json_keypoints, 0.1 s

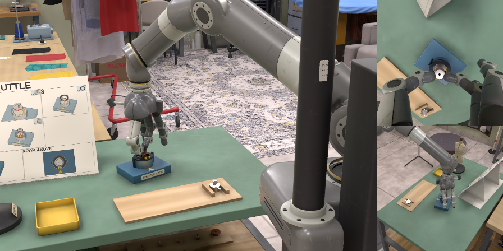R 635 378 77, -2 2 -100, 88 -47 -2, 17, tips 0 -22 158, 30 95 176, 0 18 160, -30 95 176. Camera -808 477 678, 93 -15 -35, -17 -99 -2
{"arm": {"points": [637.0, 376.5, 197.5, 618.8, 387.0, 77.9, 651.0, 369.8, 77.1], "thumb": [0.0, -21.9, 158.4], "index": [30.3, 95.3, 175.9], "middle": [0.0, 17.9, 160.3], "ring": [-30.3, 95.4, 176.4]}}

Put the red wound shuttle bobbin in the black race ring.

{"arm": {"points": [637.1, 376.7, 190.2, 625.3, 383.8, 70.5, 644.8, 373.4, 70.0], "thumb": [0.0, -15.0, 154.4], "index": [30.3, 95.5, 175.7], "middle": [0.0, 7.5, 155.4], "ring": [-30.3, 95.0, 176.6]}}
